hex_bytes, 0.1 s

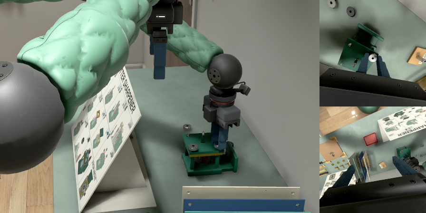R 4 402 959, 0 100 0, -7 0 100, 110. L 175 746 1222, 0 100 0, 44 0 -90, 24. Camera 845, 1 46 89, 100 -2 0

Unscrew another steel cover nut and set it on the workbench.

8007FC800800800800000800800800801806580DD4
